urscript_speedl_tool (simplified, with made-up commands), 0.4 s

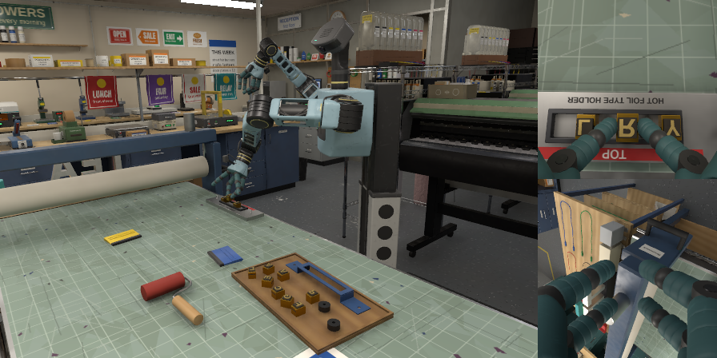R -113 59 1843, -52 82 24, 63 56 -54, 18, tips 19 -17 131, 19 17 131, -19 17 131, -19 -17 131. L -175 444 1459, -44 82 -38, -63 2 78, 112, tips 19 92 115, 19 -92 115, -19 -16 132, -19 16 132. Base. Camera 514, -1 26 97, 100 3 0

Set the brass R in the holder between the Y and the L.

right: speedl(in_tool([0.000, 0.000, 0.000, 0.00, 0.00, 0.00]), a=5)
right: rq_move(214)
right: set_thumb([0.000, 0.000, 0.000])
right: set_index([0.000, 0.000, 0.000])
right: set_middle([0.000, 0.000, 0.000])
right: set_ring([0.000, 0.000, 0.000])
left: speedl(in_tool([-0.007, 0.000, 0.013, 0.01, 0.02, 0.00]), a=5)
left: rq_move(0)
left: set_thumb([0.000, 0.000, 0.000])
left: set_index([0.000, 0.000, 0.000])
left: set_middle([0.000, 0.000, 0.000])
left: set_ring([0.000, 0.000, 0.000])
set_base([0.000, 0.000, 0.000])
